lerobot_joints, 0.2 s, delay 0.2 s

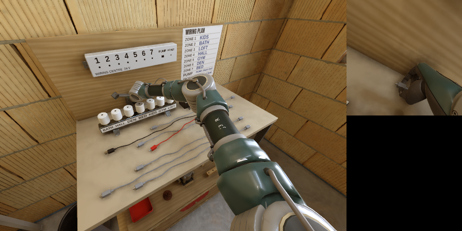R joints 95 28 -118 56 84 -29 49, 789 -165 14, 14 17 -97, 99 -8 13, 2, tips 16 35 122, 16 60 124, 6 45 64, -10 43 57, -22 41 52. Torso joints 648. Base. Head -33 41. Camera 122 -49 498, 64 -41 -65, -54 -84 0
{"j1.pos": 94.6, "j2.pos": 27.8, "j3.pos": -118.1, "j4.pos": 55.6, "j5.pos": 83.8, "j6.pos": -29.3, "j7.pos": 48.6, "grip.pos": 2, "thumb_x.pos": 15.9, "thumb_y.pos": 35.3, "thumb_z.pos": 121.7, "index_x.pos": 16.4, "index_y.pos": 59.6, "index_z.pos": 123.5, "middle_x.pos": 6.0, "middle_y.pos": 44.8, "middle_z.pos": 64.2, "ring_x.pos": -10.4, "ring_y.pos": 42.7, "ring_z.pos": 57.4, "little_x.pos": -22.1, "little_y.pos": 41.5, "little_z.pos": 52.2, "t1.pos": 648.3, "forward.pos": 0.0, "left.pos": 0.0, "turn_left.pos": 0.0, "pan.pos": -32.9, "tilt.pos": 40.7}

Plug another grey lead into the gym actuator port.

{"j1.pos": 98.4, "j2.pos": 29.3, "j3.pos": -119.3, "j4.pos": 59.2, "j5.pos": 84.1, "j6.pos": -31.1, "j7.pos": 49.8, "grip.pos": 0, "thumb_x.pos": 16.0, "thumb_y.pos": 42.8, "thumb_z.pos": 119.7, "index_x.pos": 17.9, "index_y.pos": 48.7, "index_z.pos": 120.4, "middle_x.pos": 6.0, "middle_y.pos": 44.7, "middle_z.pos": 63.0, "ring_x.pos": -9.8, "ring_y.pos": 43.3, "ring_z.pos": 56.0, "little_x.pos": -21.9, "little_y.pos": 41.7, "little_z.pos": 51.1, "t1.pos": 648.1, "forward.pos": 0.0, "left.pos": 0.0, "turn_left.pos": 0.0, "pan.pos": -32.8, "tilt.pos": 40.7}
